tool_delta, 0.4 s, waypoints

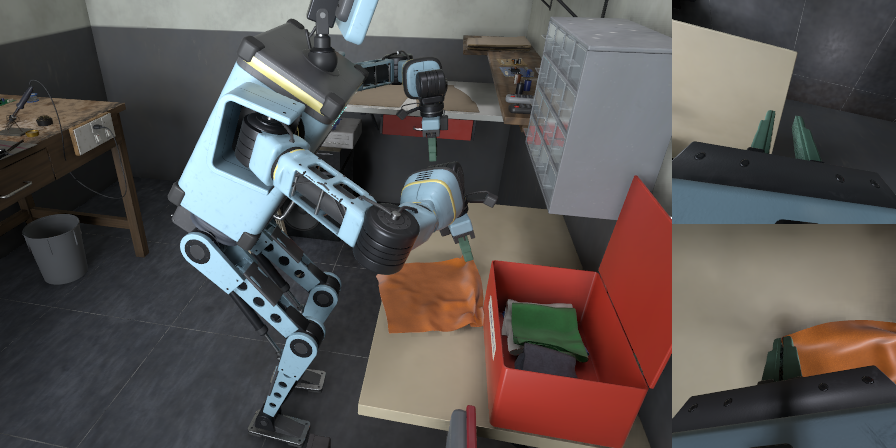R 316 637 991, 36 93 -3, 0 -3 -100, 2. L 287 527 1364, 13 99 -3, 23 0 97, 26. Base. Camera 672, 0 49 87, 100 0 0

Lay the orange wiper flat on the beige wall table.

R568419527501512500499 L500500500 B500500500
